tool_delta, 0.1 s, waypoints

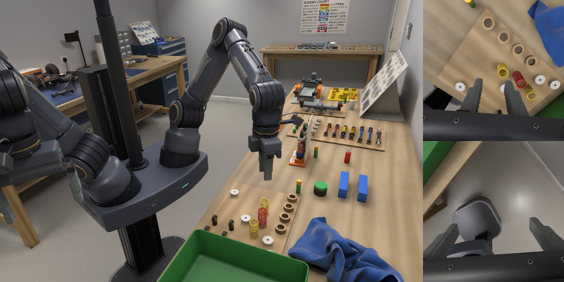R -345 335 426, 1 100 0, -92 1 -40, 110. L 121 446 665, 0 100 1, 14 1 -99, 34. Base. Camera 589, -3 45 89, 100 7 0

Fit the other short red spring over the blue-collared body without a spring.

R500500500500500500500 L477557520500500502500 B500500500
